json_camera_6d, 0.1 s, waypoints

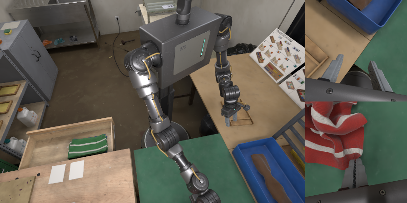R 210 554 829, -10 67 74, -34 -72 61, 2. L 477 124 991, 26 83 50, -82 46 -34, 54. Base. Camera 1864, -4 -63 -77
{"right": {"position": [0.210, 0.554, 0.829], "rotation": [-0.935, 0.187, -0.302, -0.340, -0.719, 0.606], "gripper": 0.002}, "left": {"position": [0.477, 0.124, 0.991], "rotation": [0.514, 0.324, -0.794, -0.818, 0.463, -0.340], "gripper": 0.054}, "base": [0.000, 0.000, 0.000]}

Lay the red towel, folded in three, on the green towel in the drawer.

{"right": {"position": [0.235, 0.519, 0.855], "rotation": [-0.935, 0.189, -0.301, -0.340, -0.720, 0.605], "gripper": 0.000}, "left": {"position": [0.476, 0.124, 0.991], "rotation": [0.514, 0.326, -0.793, -0.818, 0.463, -0.340], "gripper": 0.054}, "base": [0.000, 0.000, 0.000]}
